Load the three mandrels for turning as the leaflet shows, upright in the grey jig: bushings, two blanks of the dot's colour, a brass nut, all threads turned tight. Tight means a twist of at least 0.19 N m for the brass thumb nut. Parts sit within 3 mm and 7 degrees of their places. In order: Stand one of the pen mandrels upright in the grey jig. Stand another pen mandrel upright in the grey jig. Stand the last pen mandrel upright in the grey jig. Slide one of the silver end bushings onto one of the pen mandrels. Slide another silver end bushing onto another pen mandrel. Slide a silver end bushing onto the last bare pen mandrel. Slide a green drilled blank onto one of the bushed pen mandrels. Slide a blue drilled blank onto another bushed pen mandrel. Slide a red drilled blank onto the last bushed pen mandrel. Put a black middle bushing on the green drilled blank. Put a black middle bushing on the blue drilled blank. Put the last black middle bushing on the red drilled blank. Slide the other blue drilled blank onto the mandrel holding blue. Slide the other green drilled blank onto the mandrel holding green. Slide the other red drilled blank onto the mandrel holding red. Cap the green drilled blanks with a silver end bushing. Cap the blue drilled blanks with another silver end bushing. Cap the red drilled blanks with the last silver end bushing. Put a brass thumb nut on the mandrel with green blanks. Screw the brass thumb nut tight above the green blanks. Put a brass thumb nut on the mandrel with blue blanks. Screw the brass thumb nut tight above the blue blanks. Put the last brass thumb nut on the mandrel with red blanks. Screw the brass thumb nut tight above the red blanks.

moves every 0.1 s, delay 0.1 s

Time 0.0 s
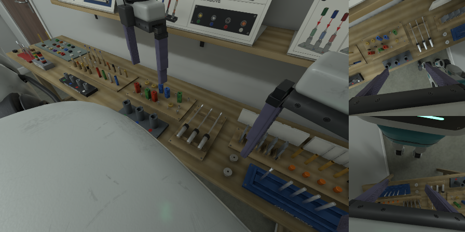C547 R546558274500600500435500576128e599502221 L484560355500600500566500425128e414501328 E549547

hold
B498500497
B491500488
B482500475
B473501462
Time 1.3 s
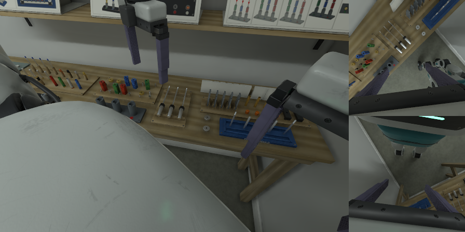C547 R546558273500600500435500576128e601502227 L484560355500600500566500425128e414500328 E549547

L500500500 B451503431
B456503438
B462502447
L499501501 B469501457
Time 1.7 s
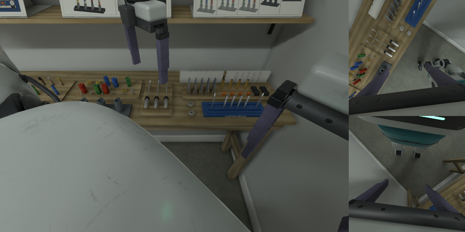C547 R546558273500600500435500576128e601502225 L484560355500600500566500425128e414500329 E549547

R500500501 B477501468
B485501480
R500500502 L500501502
L499501502 B500500504
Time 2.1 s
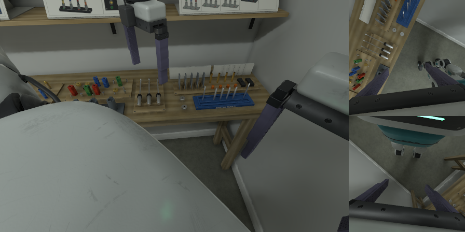C547 R546558273500600500435500576128e600502222 L484560355500600500566500425128e415500329 E549547

B501499515
L500500500 B500499525
R498500500 L499499499 B499500535
B499500544
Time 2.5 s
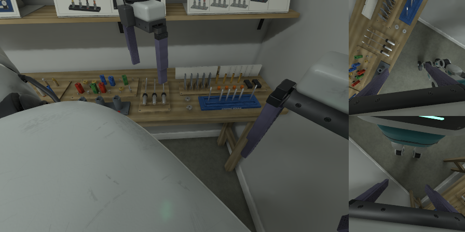C547 R546558274500600500434500576128e599502220 L484560355500600500566500425128e415501330 E549547

L498501501 B500500553
L499500500 B500500560
B500500566
L499500500 B500500571
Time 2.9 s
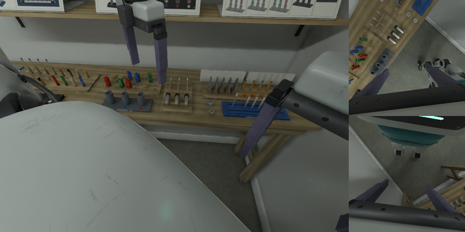C547 R546558274500600500434500576128e599502219 L484560355500600500566500425128e416501330 E549547

L499500500 B500500576
B500500578
B500500579
B500500579
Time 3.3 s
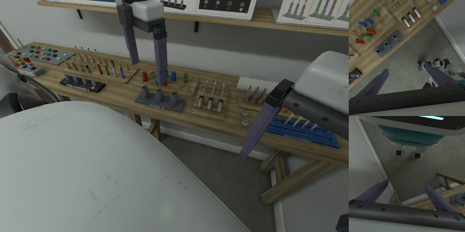C547 R546558274500600500434500576128e599502218 L483560355500600500566500425128e417501330 E549547

B500500577
B500500573
B500500569
B500500564
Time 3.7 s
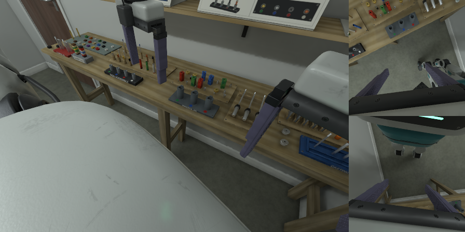C547 R546558274500600500435500576128e599502219 L483560355501600500566500425128e416501330 E549547

B500500556
B500500548
B500500540
L501500500 B500500530
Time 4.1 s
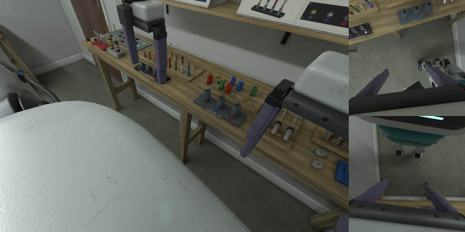C547 R546558274500600500435500576128e599502220 L483560355501600500566500425128e415501329 E549547

B500500520
B500500510
R501500499 L501500500
hold
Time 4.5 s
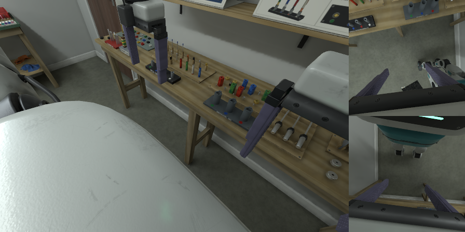C547 R546558274500600500435500576128e599502222 L484560355500600500566500425128e414501328 E549547

hold
hold
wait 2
L499500500
L498500501500499499500
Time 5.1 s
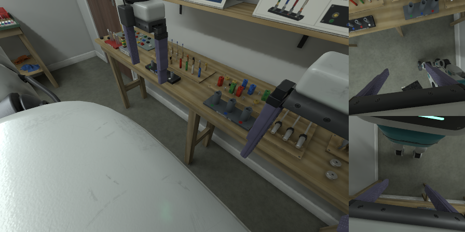C547 R546558273500600500435500576128e599502221 L484560355500600500566500425128e414501328 E549547

L497500502
L496501502500499499500e495504498
L495501502499499498500e493505497
L495501502499499497500e492507497
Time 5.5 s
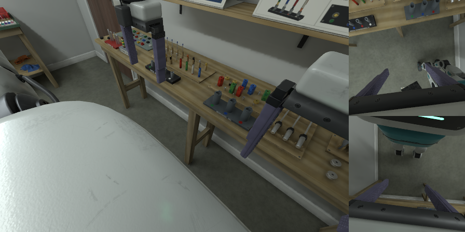C547 R546558273500600500435500576128e599502221 L483561356502600500567499425128e412502328 E549547

L494502503499499497500e492509497
L494503503499499497500
L494503502499499497500
L495504502499499497500
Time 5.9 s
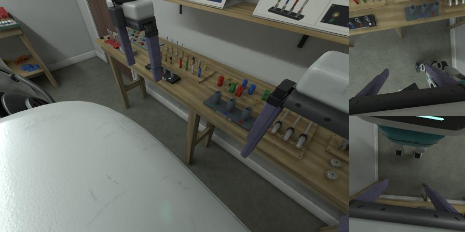C547 R546558273500600500435500576128e599502221 L480561357507600498568494427128e409507327 E549547

L496505501499500496500e492515499
L498506501499500496500e492518500
L499506501499501496500e494518501
L501507500498502495500e496519502
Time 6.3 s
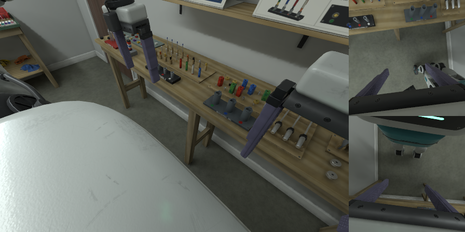C547 R546558273500600500435500576128e599502221 L478564358513599497567488427128e405513326 E549547

L504507500498502495500e497519503
L506507500499503496500e500518505
L508506499499504496500e501520506
L510505498499505496500e503518507
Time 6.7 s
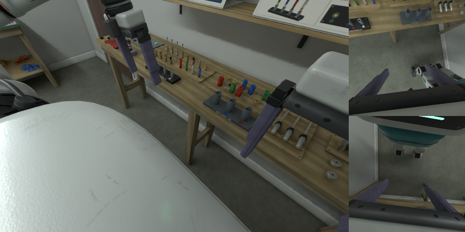C547 R546558273500600500435500576128e599502221 L480567358520598493563482425128e404521327 E549547

L511504499499506496500e505516508
L513504499500506497500e507515510
L515503498501506497500e508512510
L515501498501507498500e509508510
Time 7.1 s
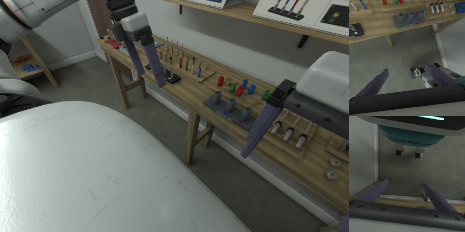C547 R546558273500600500435500576128e599502221 L485568357525596491556478420128e406528330 E549547

L515500498502508498500e509506510
L515499499503508498500e510505510
L514497499503507499500
L513496499503507500500
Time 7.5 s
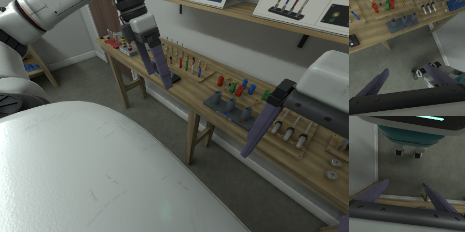C547 R546558273500600500435500576128e599501221 L492568356527596491545479413128e410531334 E549547

L513495500504507500500e512499509
L512494501504506500500e512498509
Re500499500 L510493501504506501500e509493506
L508493502505505501500e509492505
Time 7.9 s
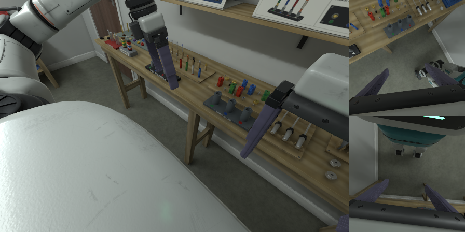C547 R546559273500600500434500576128e599502222 L498567356525596493536484408128e415532339 E549547

Re499500500 L508492503506506501500e508490505
L507493502505505502500e507491503
L505493502504503502500e506492503
L503493503504503501500e505493502
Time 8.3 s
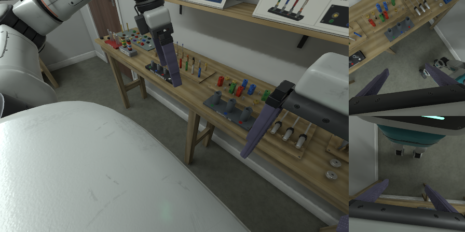C547 R546558273500600500435500576128e599502221 L500564357523597498530491405128e418528341 E549547

L502494503504503501500e503494501
L502495502503502501500e503494501
L502495502503501501500e503494501
L501496502502501501500
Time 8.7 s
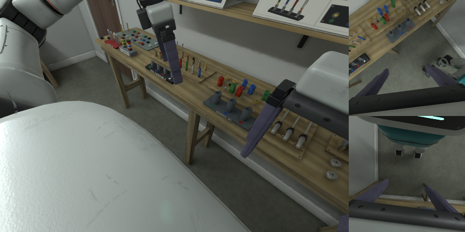C547 R546558273500600500435500576128e599502221 L502561358521598503526498403128e420525341 E549547

L500498501502501501500
hold
hold
B503500500
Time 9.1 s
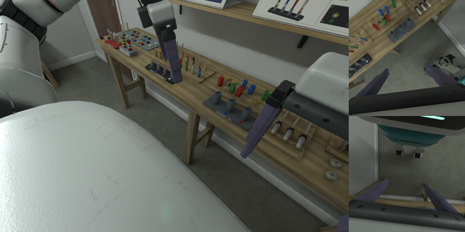C547 R546558273500600500435500576128e599502221 L502560359520598505525500403128e421524342 E549547

B512500500
L501500501 B526500500
B540500499
B551500499
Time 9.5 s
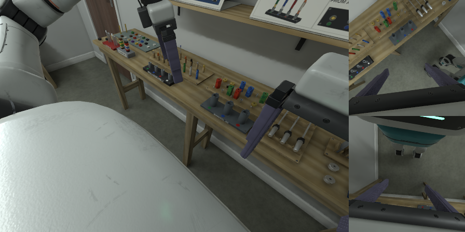C547 R546558274500600500435500576128e598502220 L502559359520598506525500403128e420524341 E549547

B557500500
B560500500
B558500500
B553500500
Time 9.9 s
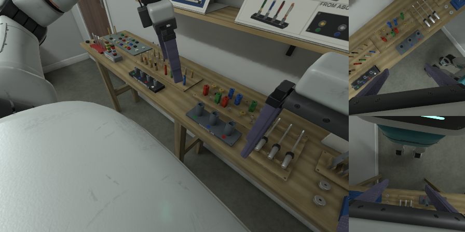C547 R546558273500600500435500576128e596502219 L502560359520598505525500403128e418524339 E549547

B544500500
B533500499
B519500499
hold
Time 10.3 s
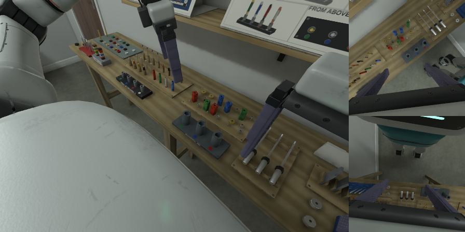C547 R546558273500600500435500576128e599502221 L502560359520598505525500403128e421524341 E549547

hold
R501503502500505500460 L492500507500504498500 B500500500
R506508508499510501460 L488502517500508496500
R509513513498517502460 L483504525500511495500
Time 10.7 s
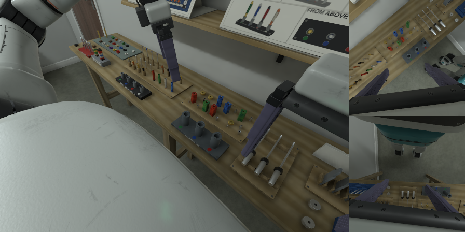C547 R547559275500600500438500579126e599502222 L500560362522597504521500402128e420525342 E549547

R509515514498523502460 L479504528501513494500
R510517515498529502460 L478503527501513494500
R512519518497535503460 L481502525501511495500
R513522519497539504460 L485502520501509496500
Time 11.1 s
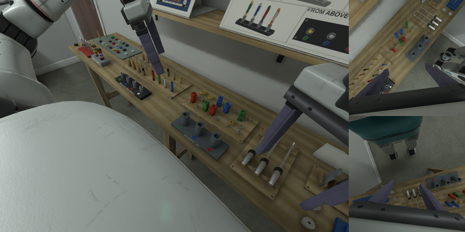C547 R550565280496600497466501594088e600505223 L492561372530595500504499400128e414530338 E549547

R513523520497541504460e501507503 L489502514501506497500
R513524521497541504460e500506504 L494501507501503499500
R513526524497542504500e500511507 L498500502501501500500
R514530527496542504500e500515509
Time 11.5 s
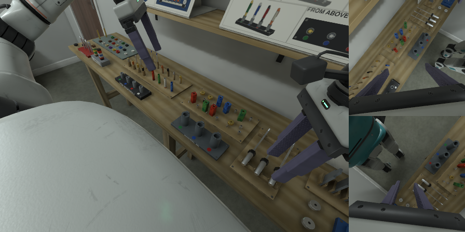C547 R556576290487599497533508594048e600508225 L487562378535594498494500400128e412532336 E549547

R516533530497542504500
R517533533497542503500
R518533534497542503500 L500501500
R518532533497542503500
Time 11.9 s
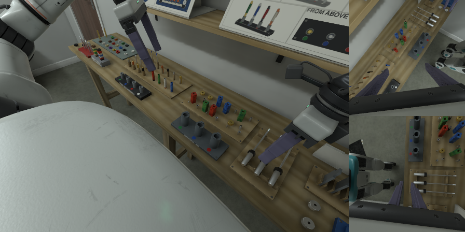C547 R563591303480598501582516555026e599516230 L487562378534594498494500400128e412532336 E549547

R518530532497542503500
R518526529497540503500
R518523526498539503500
R516520522498536503500
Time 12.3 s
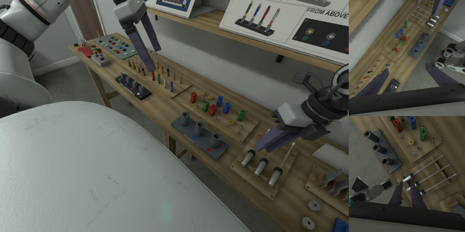C547 R571604316478597508597523496026e595524237 L487562378534594498494500400128e412532336 E549547

R514518519498532502500
R511515516498528502500
R510513513499524502500
R509511511499520501500
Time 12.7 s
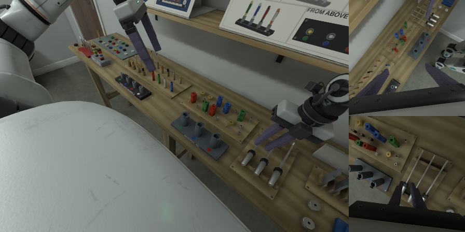C547 R577611324479597515583526451026e593530240 L487562378534594498494500400128e412532336 E549547

R508509508499517501500
R506507506499513501500
R504505504499508501500
R501503502500504500500
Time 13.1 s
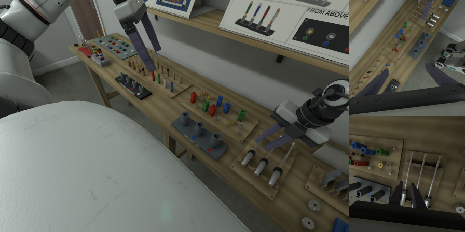C547 R580615327481597518569526433026e591533242 L487562378534594498494500400128e412532336 E549547

R500501501
hold
hold
hold
E492497
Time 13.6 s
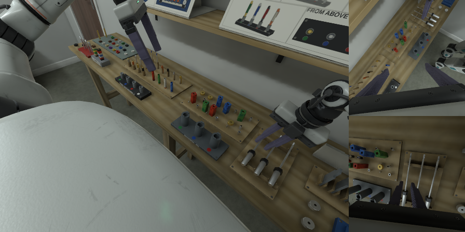C547 R581615328481597518568526431026e590533242 L487562378534594498494500400128e412532336 E549547

E469489
E435477
E403465
E381457
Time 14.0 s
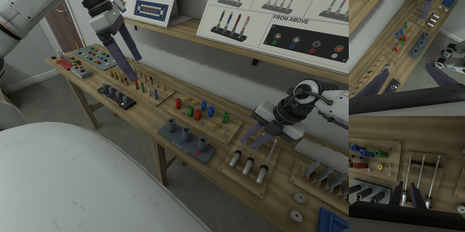C544 R564616338479597515578526444026e588534256 L464563373534594504511500401128e396533319 E540544

E376455
E389459
E418470
hold
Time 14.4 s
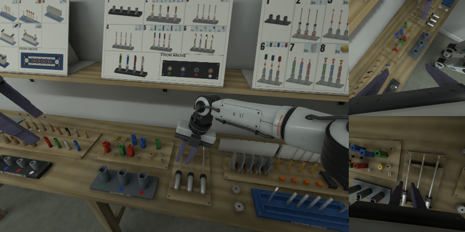C533 R505620352474597503596526489026e566537292 L400567333528594520558500418128e367537254 E510533

hold
hold
hold
hold
hold
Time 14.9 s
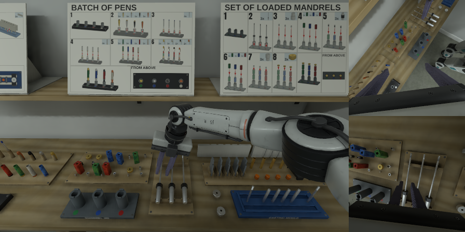C531 R491621351474597500597526500026e558538298 L390567321526594523566500425128e366537238 E504531

hold
R498508500
R495516499
R494520499
R494517500
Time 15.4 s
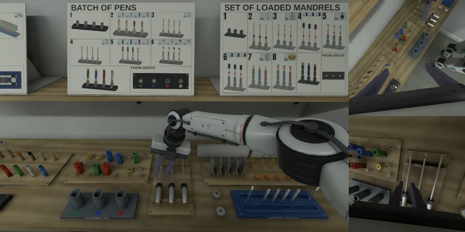C531 R490625351474597500597526499026e557541298 L390567321526594523566500425128e366537238 E504531

R496510500
hold
hold
R501500500500500500473
hold
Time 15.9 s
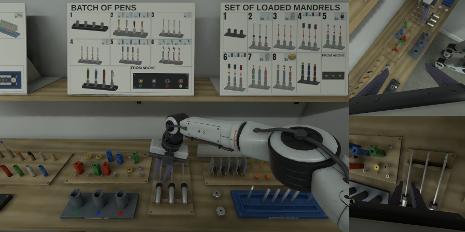C531 R488629351474597500597526500026e554544297 L390567321526594523566500425128e366537238 E504531

R500500500
hold
hold
hold
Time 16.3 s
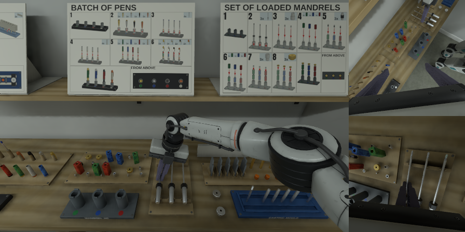C531 R488629351474597500597526499005e554544297 L390567321526594523566500425128e366537238 E504531

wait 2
R500491500501500500500
R499483499502500501500
R497480497506497503500e518478501 Le500501500
R493481493510494505500
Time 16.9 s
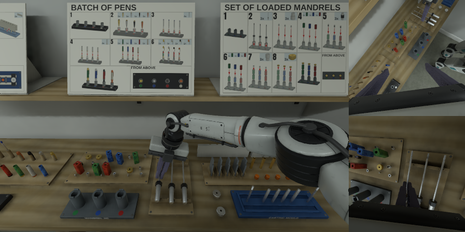C531 R488624351473596503596527501005e557541298 L390567321526594523566500425128e366537238 E504531

R484479487514491508500
R475475483518489511500
R467471480521487513500
R463470480521487513500
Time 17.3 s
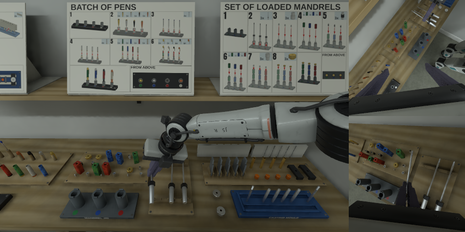C531 R480614345459589521590536522005e567529297 L390567321526594523566500425128e366537238 E504531

R464473482518488511500
R468478485515490510500e489478495
R470481486514490509500e498499500
R466479485516489510500e513533507
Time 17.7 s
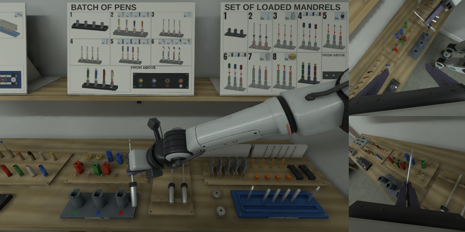C531 R466604339443574534580541545005e567517295 L390567321526594523566500425128e366537239 E504531

R461475487520489512500
R457473489522488513500
R454474489523487514500
R455478491522487513500e494569497
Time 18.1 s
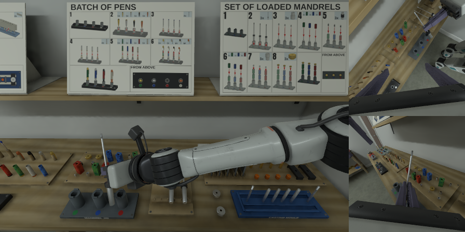C531 R447593332424550541561535571005e571534297 L390567321526594523566500425128e366537238 E504531

R459483493521488512500e489579489
R462487494520489512500e484581480
R464492495519489511500e478573474 L500500500
R468495497518490511500e475553475
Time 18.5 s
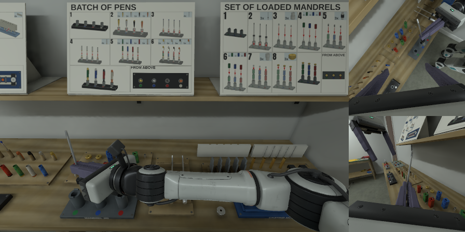C531 R429586329410523537542519589005e566565293 L390567321526594523566500425128e366537238 E504531

R476498498516492510500e478532482
R483501498513493508500
R490502499510495505500
R495502499507497503500
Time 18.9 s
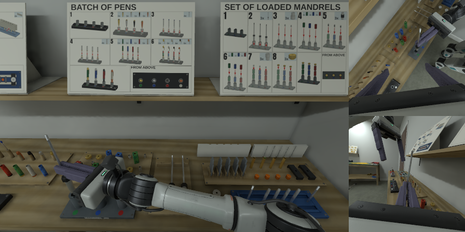C531 R420586328404503529529504596005e557581286 L390567321526594523566500425128e366537239 E504531

R499501499503498502500
R500500499
hold
hold
hold
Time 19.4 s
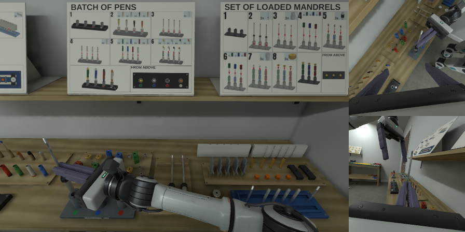C531 R419586328404500527527500596005e555582285 L390567321526594523566500425128e366537239 E504531

R500504500
R500508500
R500512500
R500514500
R500519500
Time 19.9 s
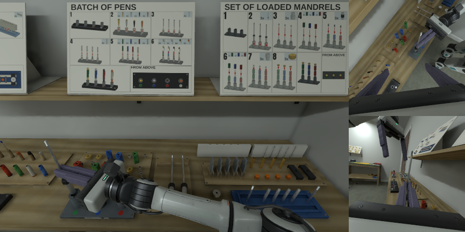C531 R419589328404500527527500596005e554583284 L390567321526594523566500425128e366537239 E504531

R500524500e496505496
R500524500e496503497
R500521500e495503497
R500517500e495502497
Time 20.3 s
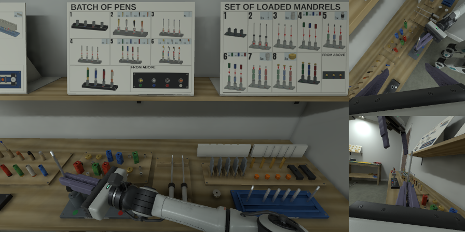C531 R419598328404500527527501596005e553585282 L390567321526594523566500425128e366537239 E504531

R500512500e496501498
R500506500e498500499
Re499501500
hold
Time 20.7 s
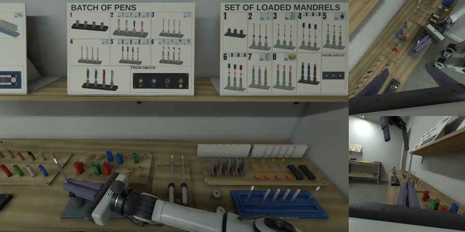C531 R419604328404500527527500596005e551586281 L390567321526594523566500425128e366537239 E504531

hold
R500502501500500500521
hold
hold
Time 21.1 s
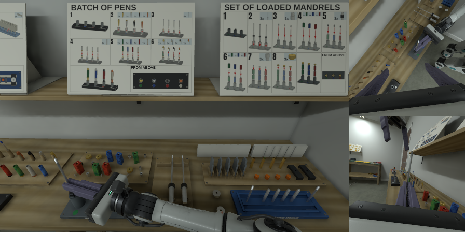C531 R419604328404500527527500596007e551586281 L390567321526594523566500425128e366537239 E504531

R499500500
R501499499
R511496497
R520493495
